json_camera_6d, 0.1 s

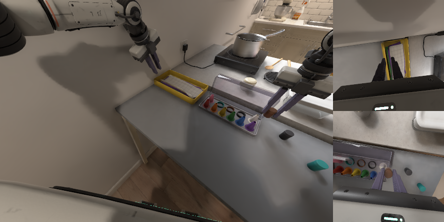R 423 3 449, 0 67 74, 77 48 -43, 28. L -50 -218 577, 26 34 90, 59 -80 13, 20. Base. Head 10 48. Camera 424, 0 -67 -74
{"right": {"position": [0.423, 0.003, 0.449], "rotation": [0.642, -0.570, 0.513, 0.767, 0.477, -0.430], "gripper": 0.028}, "left": {"position": [-0.050, -0.218, 0.577], "rotation": [-0.766, -0.499, 0.405, 0.589, -0.797, 0.133], "gripper": 0.020}, "base": [0.000, 0.000, 0.000], "head": [0.175, 0.838]}

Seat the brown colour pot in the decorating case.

{"right": {"position": [0.392, -0.017, 0.465], "rotation": [0.642, -0.570, 0.512, 0.766, 0.477, -0.431], "gripper": 0.025}, "left": {"position": [-0.050, -0.218, 0.577], "rotation": [-0.766, -0.499, 0.405, 0.589, -0.797, 0.133], "gripper": 0.020}, "base": [0.000, 0.000, 0.000], "head": [0.175, 0.837]}
